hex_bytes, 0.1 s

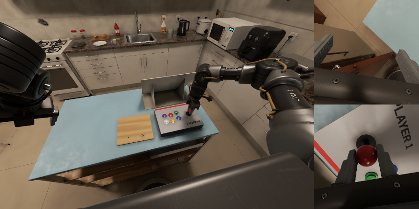R 229 575 453, 0 100 0, -1 0 -100, 33. L -418 293 169, -62 78 -8, 62 55 56, 110. Base. Camera 675, 0 75 66, 100 0 0

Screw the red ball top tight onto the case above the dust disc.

800800800801801A77FFA800800800800800800000800800800
